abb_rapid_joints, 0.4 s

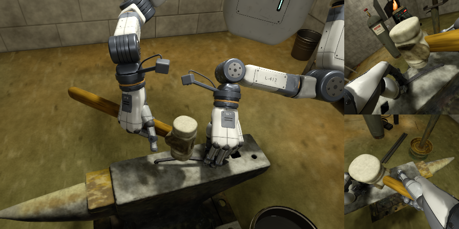R joints 48 33 -47 80 63 -76 41, 489 -108 54, -40 39 -83, 90 3 -43, 0, tips 65 96 78, 21 32 76, 5 30 63, -11 29 57, -27 33 62. L joints 31 12 -59 97 -11 -94 90, 472 34 18, 19 -7 -98, -84 -53 -13, 4, tips 15 -36 124, 24 -55 125, 7 -56 125, -10 -43 56, -22 -42 51. Torso joints 487. Camera 850 93 539, -64 -29 -71, -47 88 6
T_ROB_R: MoveAbsJ [47.6,33.1,-47.3,80.1,62.8,-76.4,41.1], vmax, fine, tool0;
T_ROB_R: g_MoveTo 0.0;
T_ROB_R: Set_thumb [64.8,96.4,78.0];
T_ROB_R: Set_index [21.3,32.5,76.1];
T_ROB_R: Set_middle [5.2,29.8,63.0];
T_ROB_R: Set_ring [-11.4,29.3,56.5];
T_ROB_R: Set_little [-27.0,32.7,61.6];
T_ROB_L: MoveAbsJ [31.1,12.5,-59.5,96.8,-11.4,-93.5,90.0], vmax, fine, tool0;
T_ROB_L: g_MoveTo 4.2;
T_ROB_L: Set_thumb [15.3,-36.4,124.1];
T_ROB_L: Set_index [23.6,-55.5,125.0];
T_ROB_L: Set_middle [7.0,-55.8,125.1];
T_ROB_L: Set_ring [-10.0,-43.5,56.0];
T_ROB_L: Set_little [-21.7,-41.7,50.8];
Set_torso [486.9];

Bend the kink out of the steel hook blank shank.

T_ROB_R: MoveAbsJ [47.0,34.9,-42.9,82.0,68.1,-77.4,39.5], vmax, fine, tool0;
T_ROB_R: Set_thumb [64.5,95.9,79.3];
T_ROB_R: Set_index [21.6,30.7,66.2];
T_ROB_R: Set_middle [5.6,33.5,57.2];
T_ROB_R: Set_ring [-11.6,32.4,51.5];
T_ROB_R: Set_little [-27.1,33.7,58.7];
T_ROB_L: MoveAbsJ [31.0,12.7,-59.5,97.5,-11.6,-93.9,90.0], vmax, fine, tool0;
T_ROB_L: g_MoveTo 0.0;
T_ROB_L: Set_thumb [17.2,-55.3,117.1];
T_ROB_L: Set_index [21.6,-45.9,121.2];
T_ROB_L: Set_middle [5.0,-46.7,120.1];
T_ROB_L: Set_ring [-10.2,-43.7,55.9];
T_ROB_L: Set_little [-21.3,-41.7,50.7];
